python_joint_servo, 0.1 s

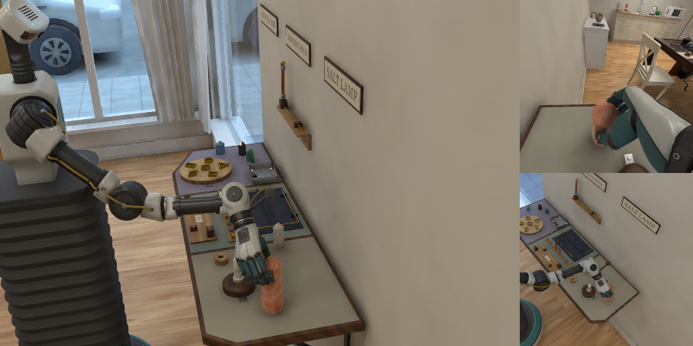R joints 42 18 48 -31 -75 116, 594 -535 123, 46 -19 -87, -38 -92 0, 46, tips 14 17 124, 21 78 126, 4 79 126, -13 74 121, -27 76 109. Torso joints 445. Base. Camera 330 -1784 1049, 17 88 -44, 98 -21 -4
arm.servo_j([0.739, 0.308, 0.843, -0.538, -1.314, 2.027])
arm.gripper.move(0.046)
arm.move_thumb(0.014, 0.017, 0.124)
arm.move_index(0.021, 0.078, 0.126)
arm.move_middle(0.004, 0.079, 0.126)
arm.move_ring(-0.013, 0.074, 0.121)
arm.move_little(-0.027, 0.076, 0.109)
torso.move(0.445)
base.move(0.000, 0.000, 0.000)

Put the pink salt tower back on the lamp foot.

arm.servo_j([0.751, 0.318, 0.930, -0.522, -1.390, 1.971])
arm.gripper.move(0.031)
arm.move_thumb(0.019, 0.058, 0.110)
arm.move_index(0.021, 0.051, 0.118)
arm.move_middle(0.005, 0.063, 0.122)
arm.move_ring(-0.013, 0.070, 0.121)
arm.move_little(-0.027, 0.072, 0.109)
